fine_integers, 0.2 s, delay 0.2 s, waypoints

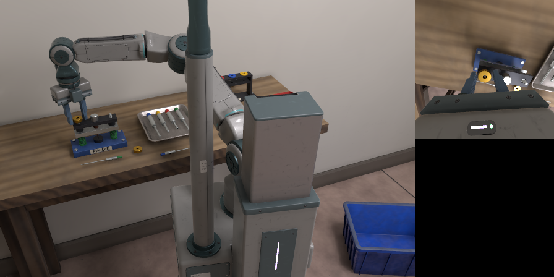R 384 491 121, 0 0 -100, 51 -86 0, 38. Base. Camera -821 242 808, 82 -12 -56, -15 -99 -1
38439,49056,12112,30275,8221,8,3791,0,0,0

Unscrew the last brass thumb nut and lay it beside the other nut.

38398,49073,12059,30988,4870,-2,3675,18,2,-1
